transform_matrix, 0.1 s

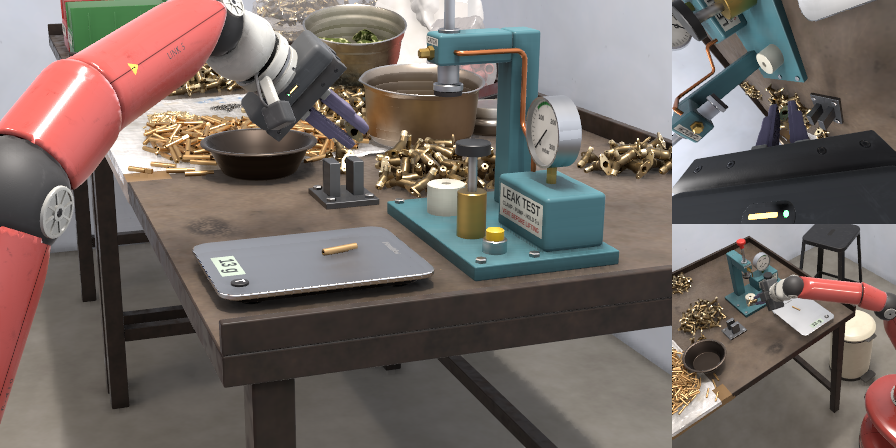R 582 394 875, 76 21 -62, -65 21 -73, 13. Camera 192 -803 1145, 28 91 -29, 95 -30 -1
matrix: 0.024 -0.651 0.759 0.582 -0.955 0.209 0.209 0.394 -0.294 -0.730 -0.617 0.875; gripper: 0.013

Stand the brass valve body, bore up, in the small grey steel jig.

matrix: 0.180 -0.568 0.803 0.585 -0.978 -0.020 0.206 0.404 -0.101 -0.822 -0.560 0.876; gripper: 0.000
